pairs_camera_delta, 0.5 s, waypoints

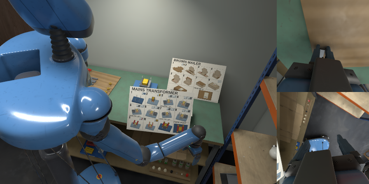R 303 379 1157, -4 76 65, 38 62 -69, 94. L -608 -108 1704, -4 76 65, 83 39 -40, 22. Base. Camera 1936, 4 -76 -65

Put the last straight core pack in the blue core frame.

R: position x=+0 y=+1 z=+0 | L: position x=+3 y=-15 z=-13 rotation rx=-0.2 ry=+0.5 rz=+0.0 grip=-22 | base forward=+0 left=+0 turn_left=+0.0
